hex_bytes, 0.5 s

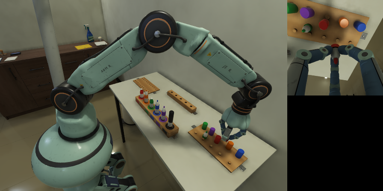R 344 489 380, 0 100 1, 23 1 -97, 13, tips 0 -14 146, 13 8 146, -13 6 146. Base. Camera 609, -1 58 82, 100 2 0

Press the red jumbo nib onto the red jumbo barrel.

5A53C546A7FF7F771DFFF80080080080080080080280E7FE800800800
